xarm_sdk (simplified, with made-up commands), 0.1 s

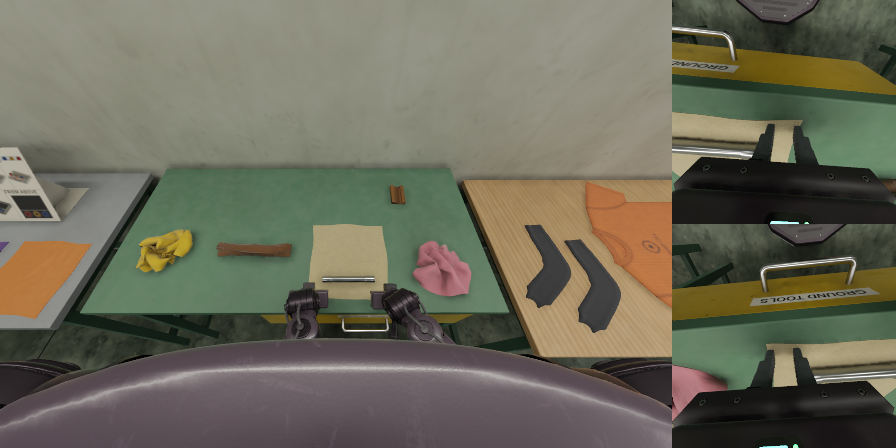R 337 -159 896, 38 0 -92, 0 100 0, 26. L 340 77 896, 38 0 -93, 0 100 0, 26. Base. Head 0 56. Camera 120 -1 1644, 56 0 -83, 0 -100 0
right.set_servo_cartesian([337.2, -159.0, 896.0, 180.0, 22.6, 179.9])
right.set_gripper_position(198)
left.set_servo_cartesian([340.0, 77.4, 895.9, -180.0, 22.0, -179.7])
left.set_gripper_position(200)
base.move(0.0, 0.0, 0.0)
head.move(-0.1, 56.1)

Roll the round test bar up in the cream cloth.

right.set_servo_cartesian([336.2, -158.6, 891.8, 179.9, 22.1, 179.9])
right.set_gripper_position(159)
left.set_servo_cartesian([340.1, 77.8, 891.8, -180.0, 22.1, -179.7])
left.set_gripper_position(161)
base.move(0.1, 0.0, 0.0)
